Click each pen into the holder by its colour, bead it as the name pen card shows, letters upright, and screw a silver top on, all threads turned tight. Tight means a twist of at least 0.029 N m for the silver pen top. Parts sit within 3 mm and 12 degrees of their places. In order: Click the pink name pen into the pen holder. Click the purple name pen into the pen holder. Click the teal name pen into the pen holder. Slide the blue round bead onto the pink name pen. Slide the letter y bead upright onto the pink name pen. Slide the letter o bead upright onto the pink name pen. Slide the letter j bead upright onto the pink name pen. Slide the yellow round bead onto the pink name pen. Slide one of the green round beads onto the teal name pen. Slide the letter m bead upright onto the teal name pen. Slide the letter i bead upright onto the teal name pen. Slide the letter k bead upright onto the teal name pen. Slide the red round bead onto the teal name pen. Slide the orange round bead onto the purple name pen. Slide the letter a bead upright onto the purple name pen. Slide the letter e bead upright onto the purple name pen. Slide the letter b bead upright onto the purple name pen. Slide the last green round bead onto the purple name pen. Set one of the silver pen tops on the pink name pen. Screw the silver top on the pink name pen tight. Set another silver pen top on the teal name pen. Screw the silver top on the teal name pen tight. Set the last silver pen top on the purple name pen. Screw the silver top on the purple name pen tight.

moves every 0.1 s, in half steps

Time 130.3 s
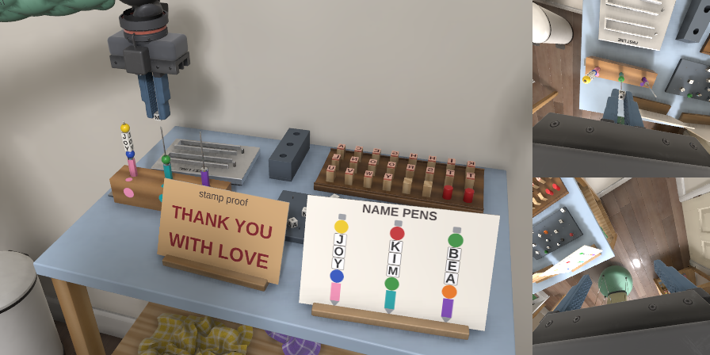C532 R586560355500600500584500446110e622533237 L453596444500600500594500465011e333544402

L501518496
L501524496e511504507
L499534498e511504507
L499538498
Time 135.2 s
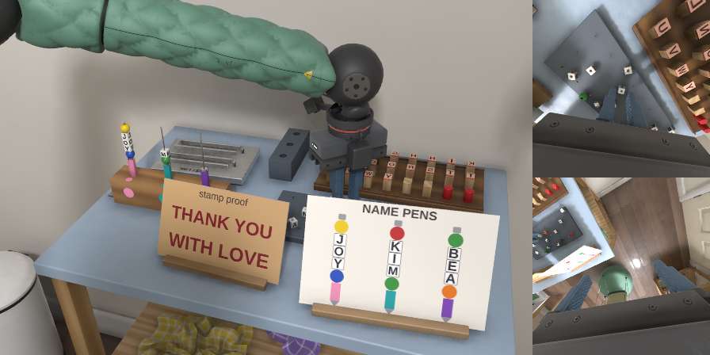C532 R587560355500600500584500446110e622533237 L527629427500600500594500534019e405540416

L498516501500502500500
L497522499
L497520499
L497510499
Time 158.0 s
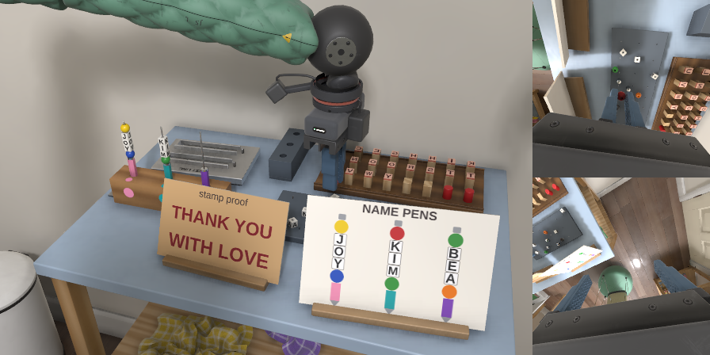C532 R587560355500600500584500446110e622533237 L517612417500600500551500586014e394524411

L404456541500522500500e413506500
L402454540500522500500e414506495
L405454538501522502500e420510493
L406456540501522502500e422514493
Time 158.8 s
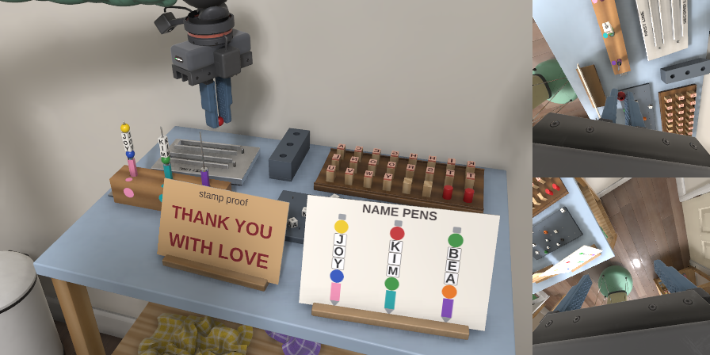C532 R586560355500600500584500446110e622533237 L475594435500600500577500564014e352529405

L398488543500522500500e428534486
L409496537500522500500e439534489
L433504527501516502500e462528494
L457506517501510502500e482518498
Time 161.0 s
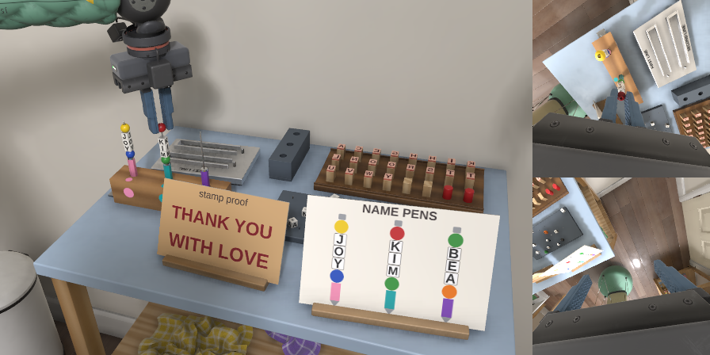C532 R586560355500600500584500446110e622533237 L453601444500600500587500550014e334540401

L501510497
L501502497
hold
hold
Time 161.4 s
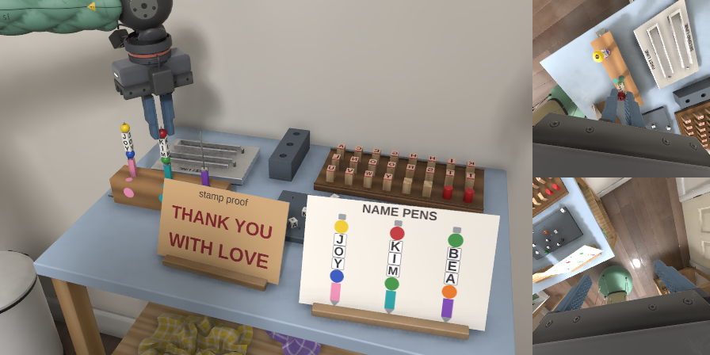C532 R586560355500600500584500446110e622533237 L453604444500600500587500550014e334541402

L499496498500500500510
L499496498500500500509e512494504
hold
hold
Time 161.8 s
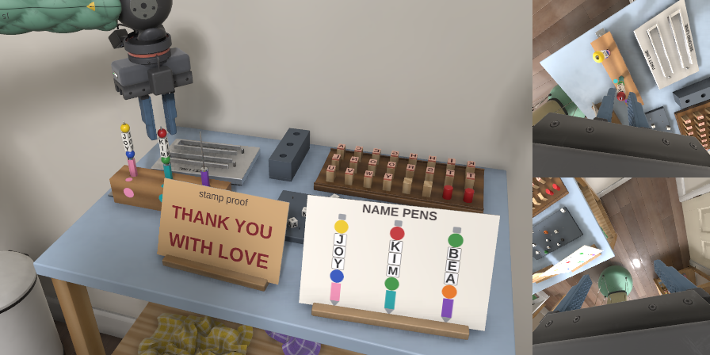C532 R586560355500600500584500446110e622533237 L453604444500600500587500550023e334540401

L501488496
L503472497
L519456494500506500500
L547448484500514500500
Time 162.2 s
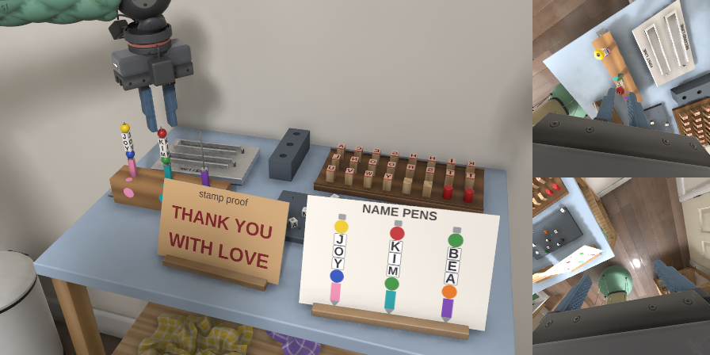C532 R586560355500600500584500446110e622533237 L455599444500600500588500548023e335538401

L575456477500522500500e575464521
L594478472500528500500e591466526
L600500472502530499500e599480530
L598516471500530500500e599494530
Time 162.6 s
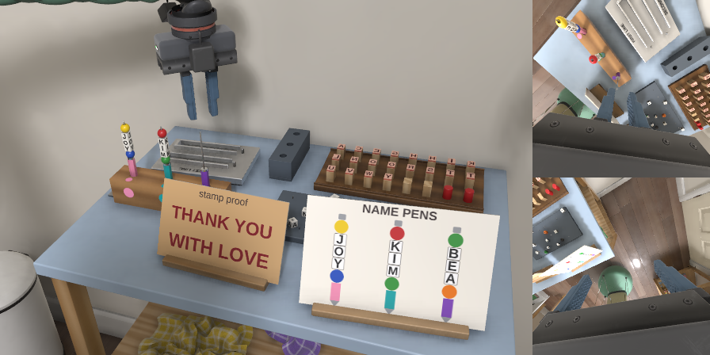C532 R587560355500600500584500446110e622533237 L474594439500600500595500530023e351531406

L594526472500528500500e598500528
L588538474500526500500e596508527
L587548475501526497500e595514525
L587550475501526497500e599520524
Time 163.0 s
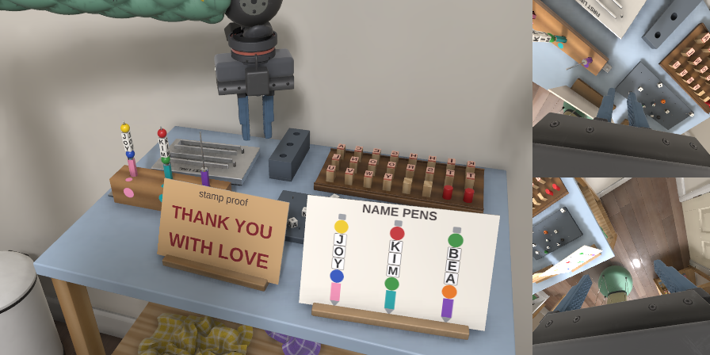C532 R586560355500600500584500446110e622533237 L495603434500600500600500510023e371531411

L585550476499526498500e598524522
L587552475500526500500e599528519
L585550477502526499500e600530515
L587552475500526500500e601534512
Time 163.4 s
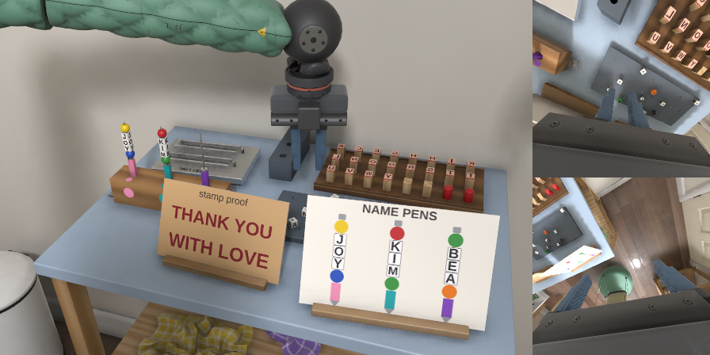C532 R587560355500600500584500446110e622533237 L512614429499600500600500492023e391535415

L583550476499524498500e598536509
L581550477501524497500e595538506
L567546479501522497500e583538503
L540536488500514500500
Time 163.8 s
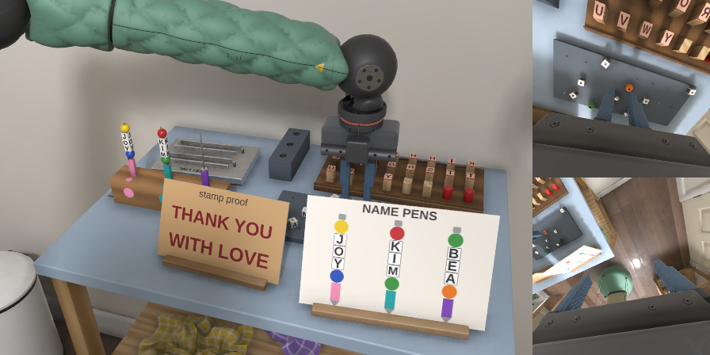C532 R587560355500600500584500446110e622533237 L531626425500600500596500473023e409541416

L519520494500506500500
L505506496
L497498499
hold
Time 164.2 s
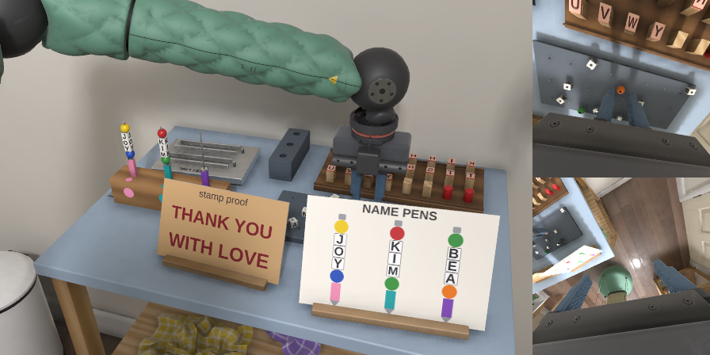C532 R587560355500600500584500446110e622533237 L535630423500600500595500469023e412543416

hold
hold
hold
L496496501
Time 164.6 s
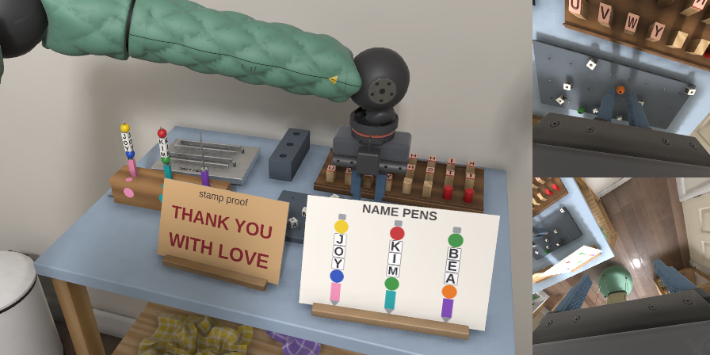C532 R587560355500600500584500446110e622533237 L535630424500600500595500469023e412543416

L494496502
hold
hold
hold
L497508499
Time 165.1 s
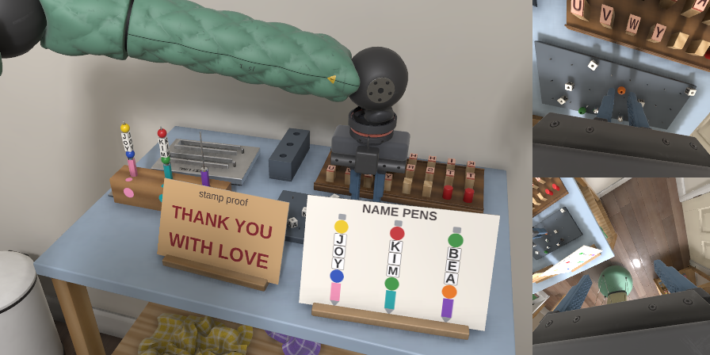C532 R587560355500600500584500446110e622533237 L535630424500600500595500469023e412543416

L497518499
L497522499
L498518501
L497510499
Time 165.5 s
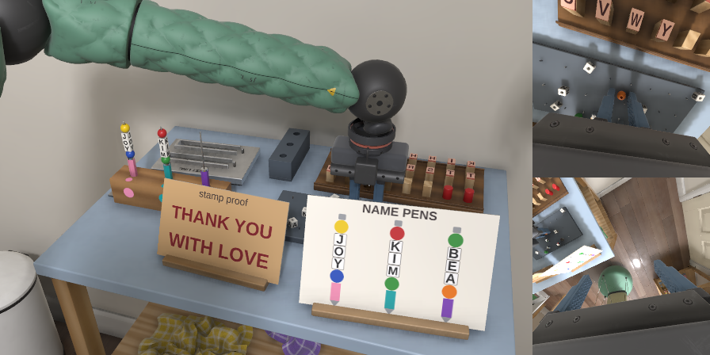C532 R587560355500600500584500446110e622533237 L535635424500600500595500469023e412546417

hold
L497496499
L498496501499502498477
hold
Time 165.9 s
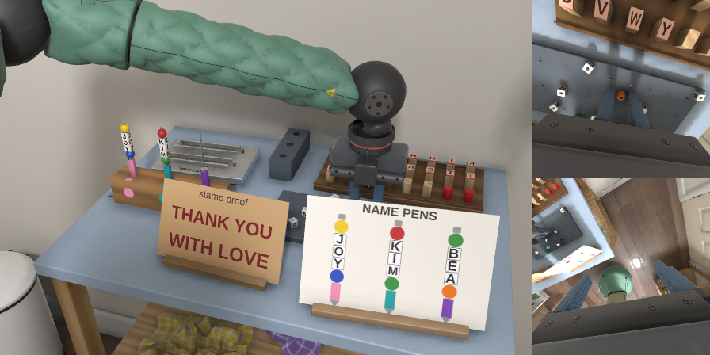C532 R587560355500600500584500446110e622533237 L535635424500600500595500468020e412546417

L497498499500500500500
L497498499
L497494499
L494478500
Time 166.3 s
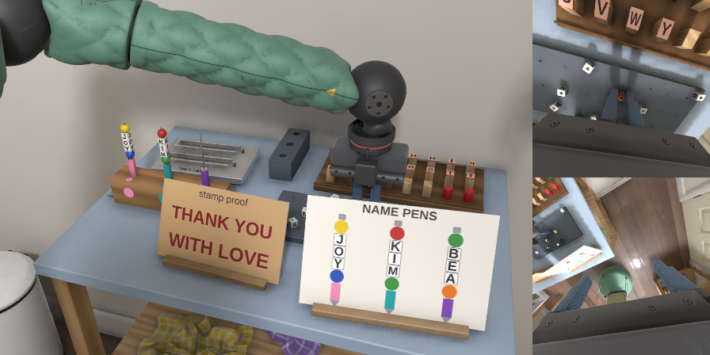C532 R587560355500600500584500446110e622533237 L535634424500600500595500468014e412546417

L488460502
L463442508e474480498
L435432514e447474499
L415432518e426478500
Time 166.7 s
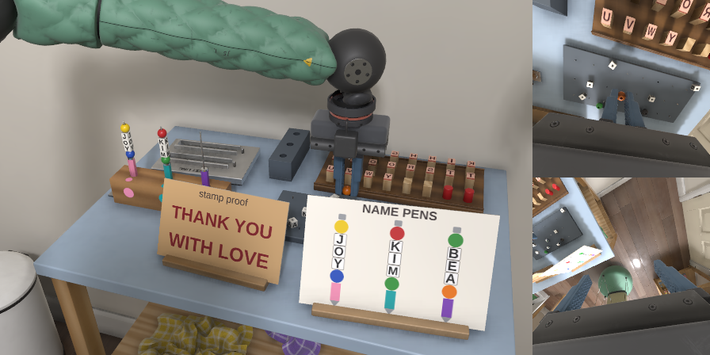C532 R587560355500600500584500446110e622532237 L527624426500600500595500468014e403540416

L407442519e422488499
L408446521e421492497
L406444521e420492493
L405446519e421494491
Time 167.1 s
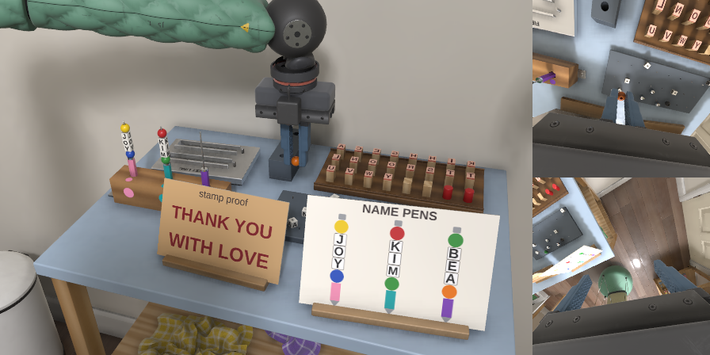C532 R587560355500600500584500446110e622533237 L505610430501600500595499468014e382536414

L403446520e420496489
L405444519e422496486
L403446520
L408452521
